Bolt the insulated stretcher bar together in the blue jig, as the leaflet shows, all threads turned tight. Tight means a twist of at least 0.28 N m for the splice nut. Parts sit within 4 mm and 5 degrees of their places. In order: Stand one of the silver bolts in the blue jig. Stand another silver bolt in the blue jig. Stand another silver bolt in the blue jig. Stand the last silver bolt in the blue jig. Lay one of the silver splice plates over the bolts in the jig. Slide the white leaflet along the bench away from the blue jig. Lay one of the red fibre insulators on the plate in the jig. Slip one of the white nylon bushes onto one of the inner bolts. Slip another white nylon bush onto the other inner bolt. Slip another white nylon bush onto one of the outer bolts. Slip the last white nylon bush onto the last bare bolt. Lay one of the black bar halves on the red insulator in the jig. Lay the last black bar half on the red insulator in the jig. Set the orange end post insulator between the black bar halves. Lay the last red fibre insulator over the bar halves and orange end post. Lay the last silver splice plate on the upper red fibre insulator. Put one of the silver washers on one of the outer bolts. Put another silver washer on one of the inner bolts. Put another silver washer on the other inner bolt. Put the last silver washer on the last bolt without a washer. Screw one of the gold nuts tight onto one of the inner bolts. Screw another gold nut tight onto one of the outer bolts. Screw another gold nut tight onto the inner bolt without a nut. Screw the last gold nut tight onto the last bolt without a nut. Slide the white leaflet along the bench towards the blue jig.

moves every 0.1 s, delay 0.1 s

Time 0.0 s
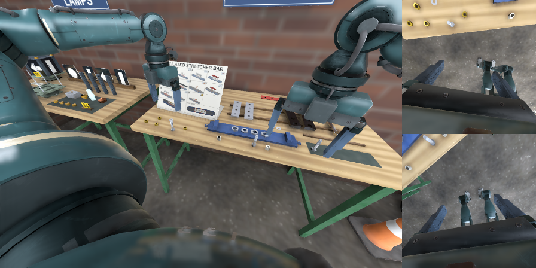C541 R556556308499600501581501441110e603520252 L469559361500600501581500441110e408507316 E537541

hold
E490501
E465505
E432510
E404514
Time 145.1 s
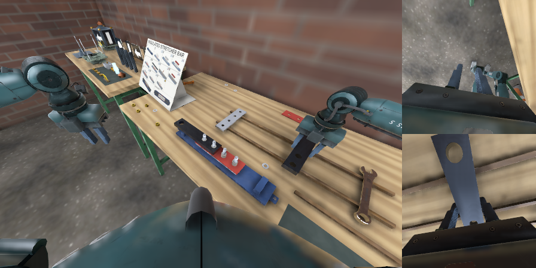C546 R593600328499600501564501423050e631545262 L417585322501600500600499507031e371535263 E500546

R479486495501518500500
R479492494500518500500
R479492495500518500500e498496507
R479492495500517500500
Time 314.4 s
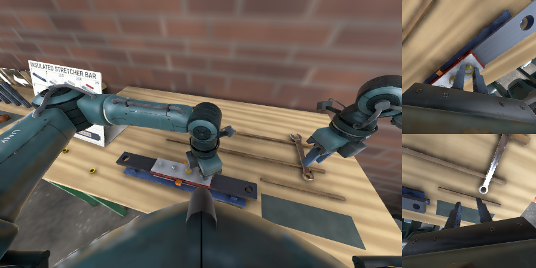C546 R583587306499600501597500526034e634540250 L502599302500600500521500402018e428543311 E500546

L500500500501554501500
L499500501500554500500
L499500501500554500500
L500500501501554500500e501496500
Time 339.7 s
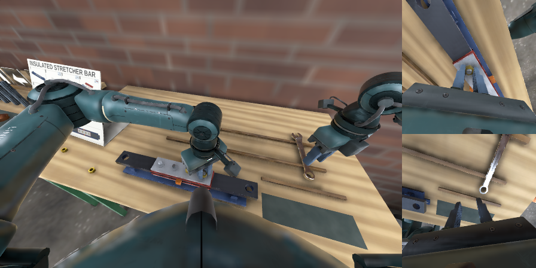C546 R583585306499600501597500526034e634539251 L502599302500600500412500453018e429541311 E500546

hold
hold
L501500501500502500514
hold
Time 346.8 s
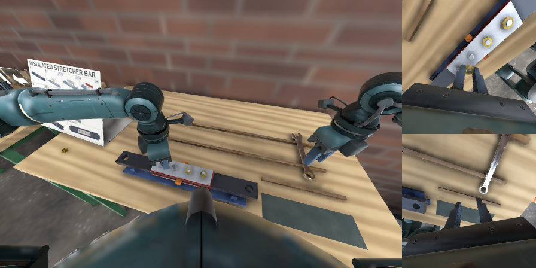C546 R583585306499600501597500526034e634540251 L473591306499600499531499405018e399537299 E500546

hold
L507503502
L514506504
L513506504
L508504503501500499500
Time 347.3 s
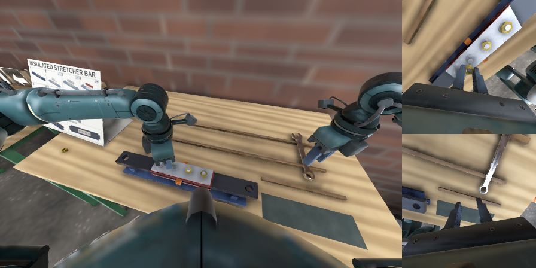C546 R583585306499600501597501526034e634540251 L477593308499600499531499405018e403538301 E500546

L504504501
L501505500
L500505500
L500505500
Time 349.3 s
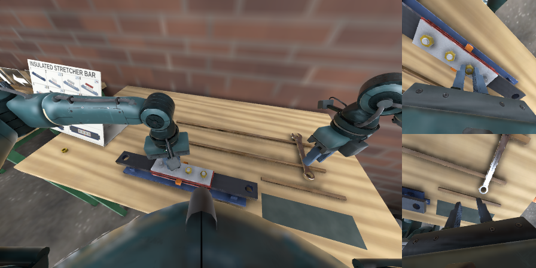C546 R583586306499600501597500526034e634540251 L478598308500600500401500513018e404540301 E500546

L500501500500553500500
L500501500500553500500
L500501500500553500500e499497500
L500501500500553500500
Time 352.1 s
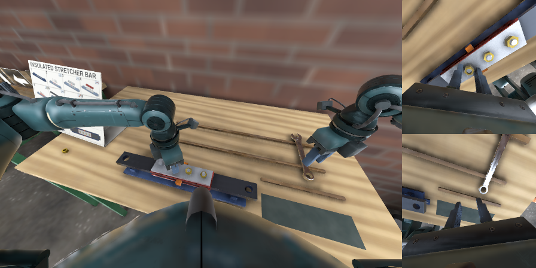C546 R583587306499600501597501526034e634540251 L478599308500600500562500422028e404543301 E500546

L500500500500446500500
L500500500500446500500
L500500500500447500500e499500500
L500500500500446500500
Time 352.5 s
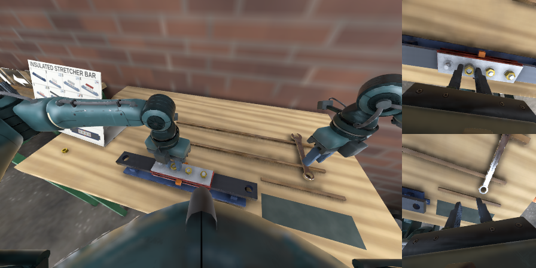C546 R583586306499600501597500526034e634540251 L478598308499600500600501500028e404542301 E500546

L500500500500446500500
L500500500500446500500
L500500500500450500500e500501500
L500500500500469500500
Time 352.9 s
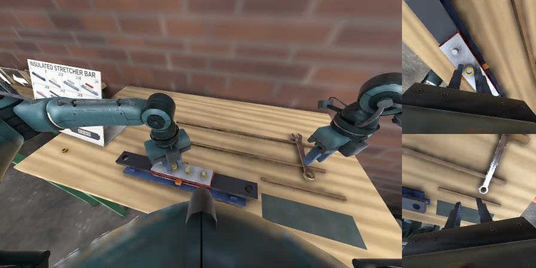C546 R583585306499600501597500526034e634540251 L478598308500600499573501568028e404543301 E500546

hold
hold
L500500500500500500472
hold
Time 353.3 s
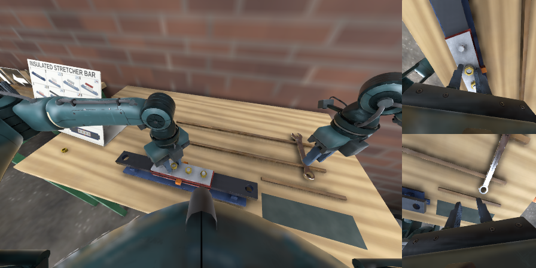C546 R583585306499600501597500526034e634540251 L478598308500600499570501571026e404543301 E500546

hold
hold
hold
hold
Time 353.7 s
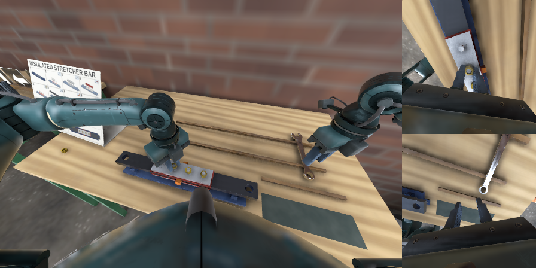C546 R583585306499600501597500526034e634540251 L478598308500600499570501571018e404543301 E500546

L500500500500523500500
L500500500500545500500
L500500500500552500500e499497500
L500500500500553500500
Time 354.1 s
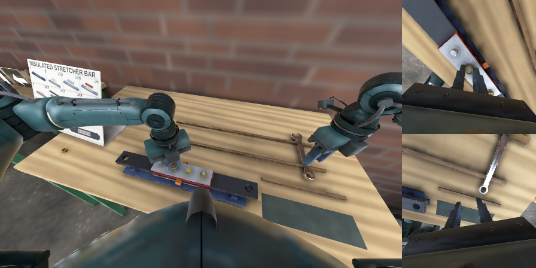C546 R583586306499600501597500526034e634540251 L478598308500600499599500516018e404543301 E500546

L500500500500554500500
L500500500500553500500
L500500500500554500500e499496500
L500500500500554500500
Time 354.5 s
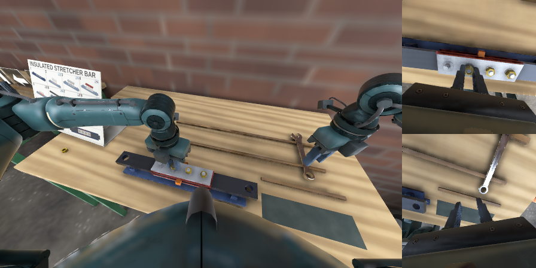C546 R583586306499600501597500526034e634540251 L478598308500600500586500448018e404542301 E500546

L500500500500554500500
L500500500500554501500
L500500500500554501500
L500500500500554500500e500497500
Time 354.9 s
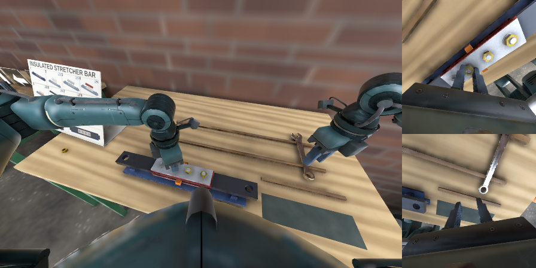C546 R583586306499600501597500526034e634540251 L478598308500600500512500401018e404542302 E500546

L499500500500554500500
L499500500500553500500
L500500500500554500500
L500500501500554501500
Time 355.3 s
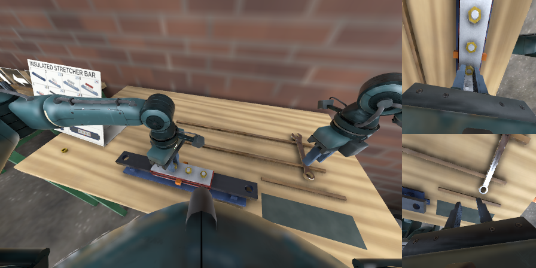C546 R583586306499600501597500526034e634540251 L478598308500600500445500417018e404541301 E500546

L500500501500553501500e500496501
L500500500500553500500
L500500500501554500500
L500500500501554500500
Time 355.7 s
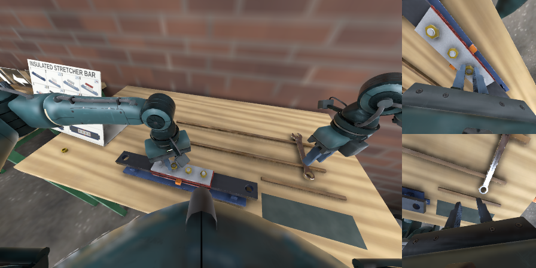C546 R583586306499600501597500526034e634540251 L478598308500600500402500482018e404540302 E500546

L500500501500553500500e499496500
L500500501500554500500
L500500501500554500500
L500500500500554500500
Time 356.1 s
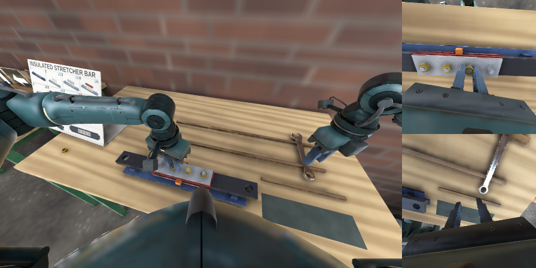C546 R583585306499600501597500526034e634540251 L478598308500600499418500558018e404539302 E500546

L500500500500554500500
L500500500500549500510
L500500500500532500500e499497500
hold
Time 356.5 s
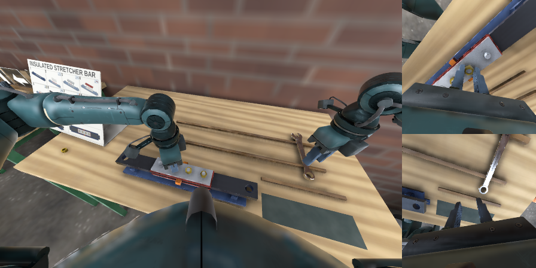C546 R583586306499600501597500526034e634540251 L478598308500600499472501596028e404539302 E500546

L500500500500502500500
L500501500500496500500
L500500500500477500500
L500500500500458500500
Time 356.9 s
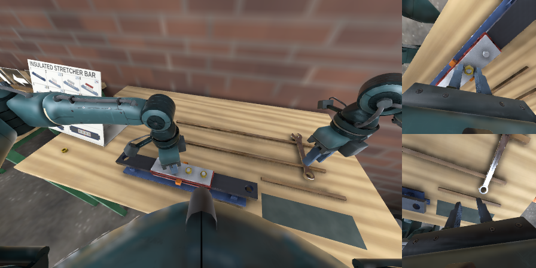C546 R583586306499600501597500526034e634540251 L478598308500600499460501592028e404539302 E500546

L500500500500449500500
L500500500501447500500e499499500
L500500500501447500500
L500500500500445500500
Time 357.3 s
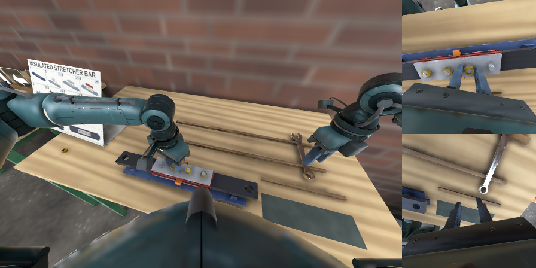C546 R583586306499600501597500526034e634540251 L478598308500600500407500537028e404540302 E500546

L500500500500446500500
L500500500500447500500e499500500
L500500500500447500500
L500500500500446500500
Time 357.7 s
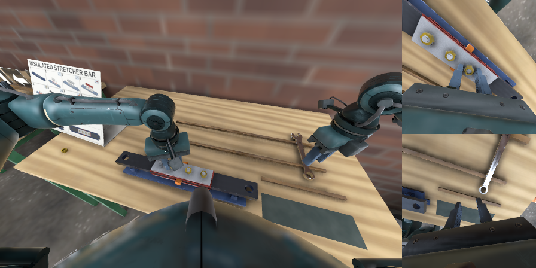C546 R583586306499600501597500526034e634540251 L478598308500600500414500450028e404540302 E500546

L500500500500446500500e499499500
L500500500500446500500
L500500500500447500500
L500500500500446500500
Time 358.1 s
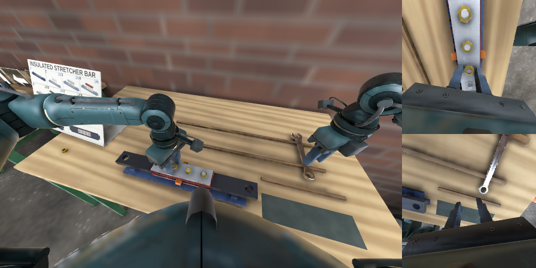C546 R583586306499600501597500526034e634540251 L478598308500600500476500403028e404541302 E500546

L500500500500446500500
L500500500500447500500e500501500
L500500500500447500500
L500500500500446500500
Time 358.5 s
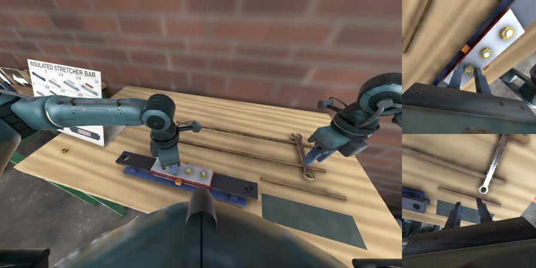C546 R583586306499600501597500526034e634540251 L478598308500600500554500416028e404542301 E500546

L500500500500446500500e500501500
L500500500500447500500
L500500500500447500500
L500500500500447500500e500501500
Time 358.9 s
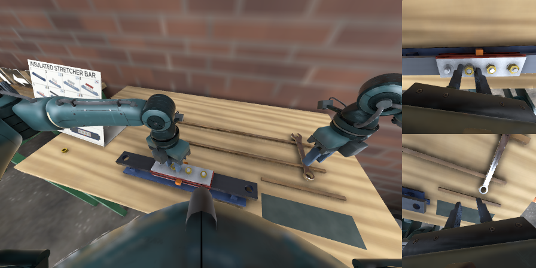C546 R583586306499600501597500526034e634540251 L478599308500600499595500470028e404543301 E500546

L500500500500446500500
L500500500500447500500
L500500500500446500500e500500500
L500500500500450500500
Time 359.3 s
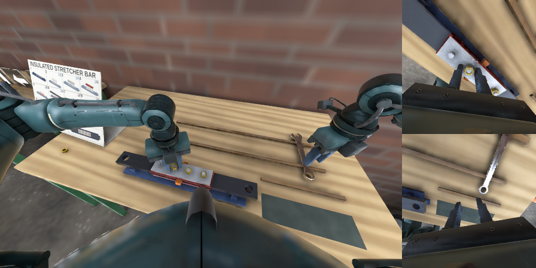C546 R583586306499600501597500526034e634540251 L478598308500600499587501548028e404543301 E500546

L500500500500469500500
L500500500500489500500
hold
L500500500500500500472
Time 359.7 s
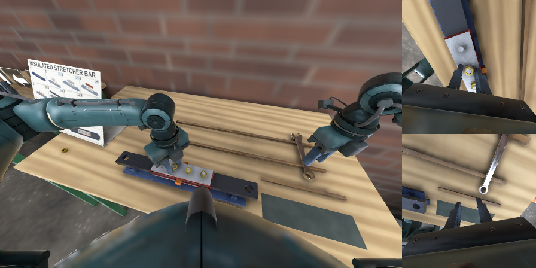C546 R583586306499600501597500526034e634540251 L478598308500600499570501571028e404543301 E500546

hold
hold
hold
hold
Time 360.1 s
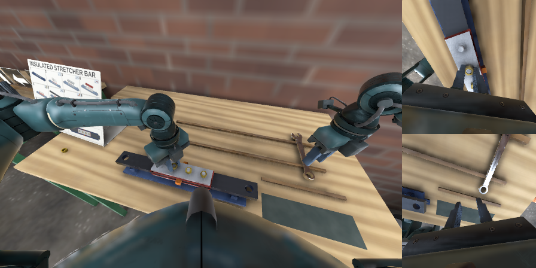C546 R583586306499600501597500526034e634540251 L478598308500600499571501571018e404543301 E500546

hold
L500500500500522500500
L500500500500545500500
L500500500500553500500
L500500500500553500500e499496500
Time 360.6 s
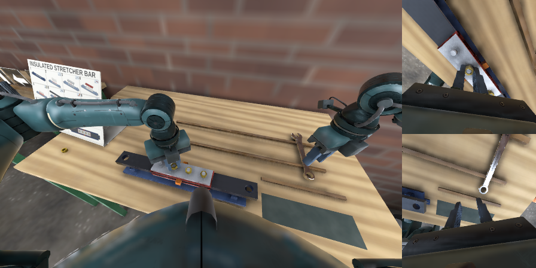C546 R583586306499600501597500526034e634540251 L478598308500600499599500517018e404543301 E500546

L500500500500554500500
L500500500500554500500
L500500500500553500500
L500500500500554500500
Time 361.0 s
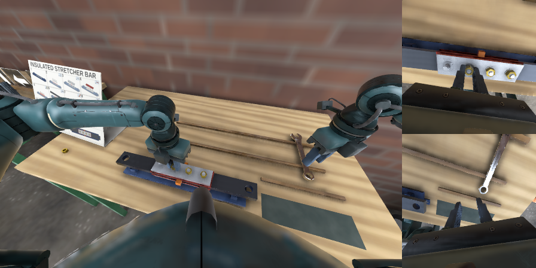C546 R583586306499600501597501526034e634540251 L478599308500600499580500440018e404543301 E500546

L500500500500554500500e502495501
Re501501500 L500500500500553500500
L500500500500554501500
L500500500500554500500
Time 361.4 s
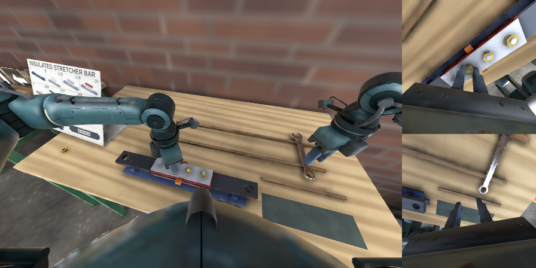C546 R583586306499600501597500526034e634540251 L478598308500600499523500403018e404541302 E500546

L500500500500554500500
L500500500500554500500
L500500500500555500500
L500500500500554500500
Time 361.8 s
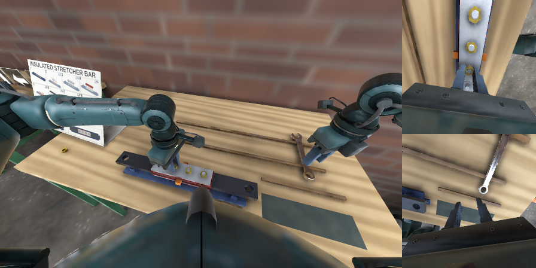C546 R583586306499600501597500526034e634540251 L478599308500600499445499417018e404541302 E500546

L500500501501553500500e499495500
L500500501501554500500
L500500501500554500500
L500500501500554500500
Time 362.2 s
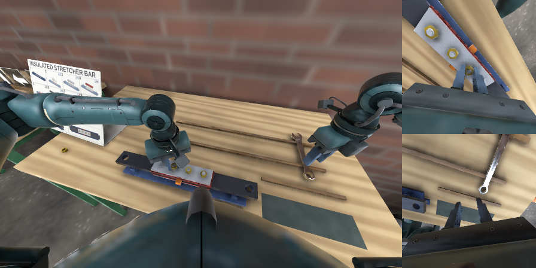C546 R583585306499600501597500526034e634540251 L478598308500600499402500483018e404540302 E500546

L500500501501553500500
L500500500501553500500
L500500500500554500500e499497500
L500500501500554500500
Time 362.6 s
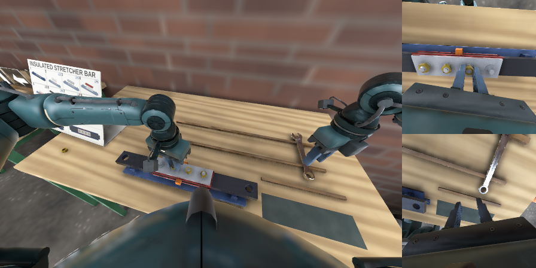C546 R583585306499600501597500526034e634540251 L478598308500600500425500567018e404540302 E500546

L500500501500554500500
L500500500500549500510
L500500500500531500500
L500500500500511500500
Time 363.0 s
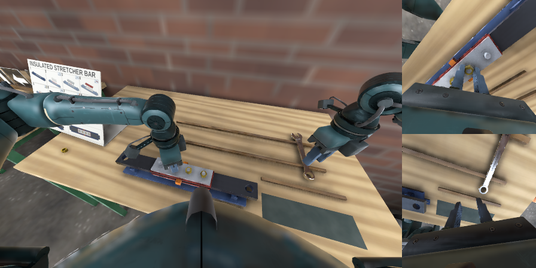C546 R583585306499600501597500526034e634540251 L478598308500600499474501596028e404540302 E500546

hold
L500500500500496500500
L500500500500478500500e499497500
L500500500501458500500
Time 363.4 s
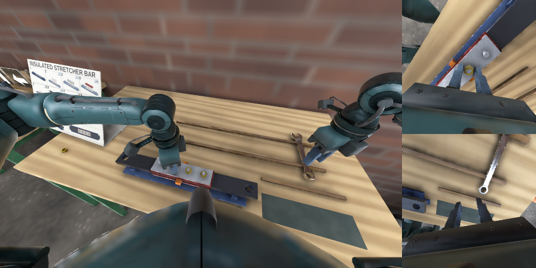C546 R583585306499600501597500526034e634540251 L478598308500600499460501592028e404539302 E500546

L500500500501449500500
L500500500500447500500
L500500500500446500500
L500500500500446500500e499499500
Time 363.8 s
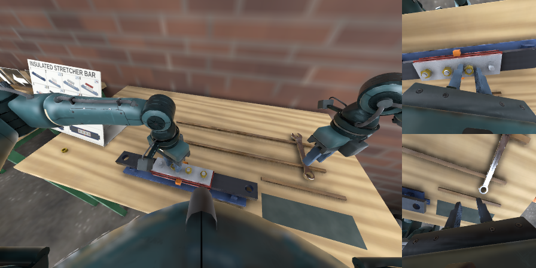C546 R583586306499600501597500526034e634540251 L478599308500600500404500527028e404540302 E500546

L500500500500446499500
L500500500500447500500
L500500500500446500500
L500500500500446500500e500501500
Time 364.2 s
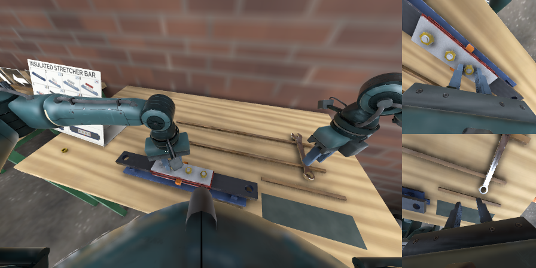C546 R583586306499600501597500526034e634540251 L478599308500600500414500449028e404541301 E500546

L500500500500446500500
L500500500500447500500
L500501500500446500500e500501500
L500500500500446500500
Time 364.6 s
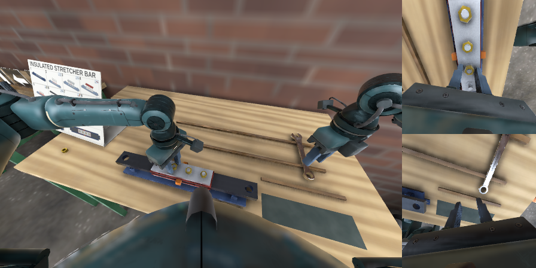C546 R583586306499600501597500526034e634540251 L478599308500600500466500406028e404542301 E500546

L500500500500446500500
L500500500500447500500e500501500
L500500500500446500500
L500500500500446500500
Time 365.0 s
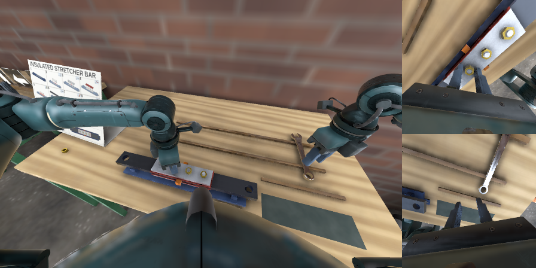C546 R583586306499600501597500526034e634540251 L478599308500600500545500411028e404543301 E500546

L500500500500447500500e499501500
L500500500500446500500
L500500500500447500500
L500500500500446500500e500500500
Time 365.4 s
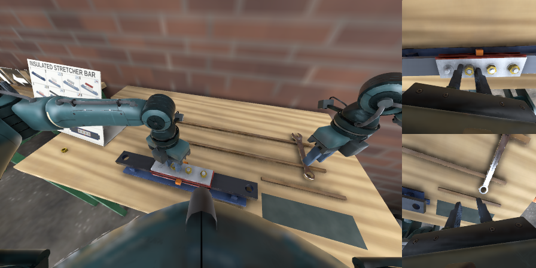C546 R583585306499600501597500526034e634540251 L478598308500600500596500471028e404543301 E500546

L500500500500446500500
L501500500500446500500
L500500500500447500500
L500500500500450500500e500499500
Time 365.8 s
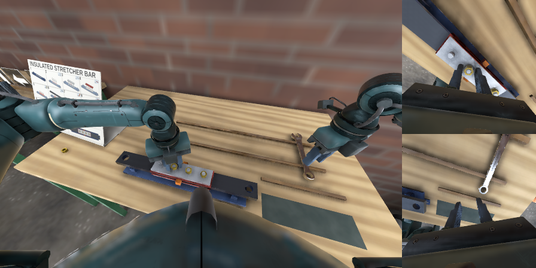C546 R583586306499600501597500526034e634540251 L478599308500600499587501549028e404544301 E500546

L500500500500470500500
L500500500500489500500
hold
L500500500500500500472
